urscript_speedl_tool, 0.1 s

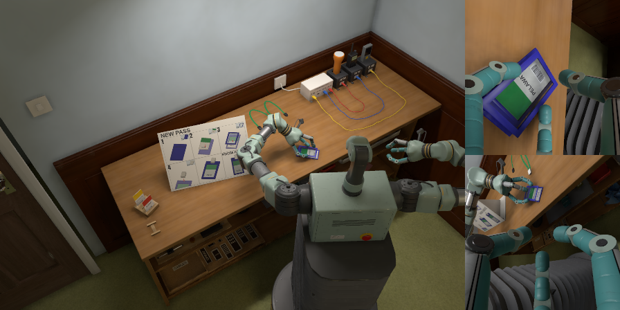R 612 1348 1175, -66 54 52, 42 84 -34, 30, tips 0 -23 146, 20 12 146, -20 11 146. L 291 1527 1373, 72 67 -19, 65 -74 -17, 55, tips 0 30 145, 35 -16 147, -35 -16 147. Base. Camera 1569, -5 75 66, 100 7 0

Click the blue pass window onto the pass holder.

speedl(in_tool([0.000, 0.000, 0.000, 0.00, 0.00, 0.00]), a=5) # right
rq_move(201) # right
set_thumb([0.000, 0.000, 0.000]) # right
set_index([0.000, 0.000, 0.000]) # right
set_middle([0.000, 0.000, 0.000]) # right
speedl(in_tool([-0.002, 0.007, 0.029, 0.00, 0.00, 0.00]), a=5) # left
rq_move(182) # left
set_thumb([0.000, 0.000, 0.000]) # left
set_index([0.000, 0.000, 0.000]) # left
set_middle([0.000, 0.000, 0.000]) # left
set_base([0.000, 0.000, 0.00])
